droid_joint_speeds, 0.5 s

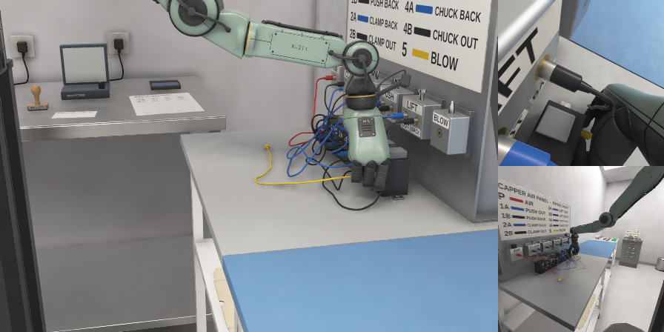R joints 15 36 44 -8 -76 88, 696 -161 35, 15 46 -87, -13 -87 -48, 9, tips 23 37 128, 24 76 130, 8 52 89, -14 48 80. Torso joints 840. Base. Camera 219 -1326 477, 17 93 -32, 98 -18 -1

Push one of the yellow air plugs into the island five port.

[0.01, -0.17, 0.42, 0.01, -0.25, -0.06, 0.90, -0.001, -0.002, 0.000, -0.002, 0.002, 0.000, 0.000, 0.000, 0.000, 0.000, 0.000, 0.000, 0.000, -0.001, 0.000, -0.001]
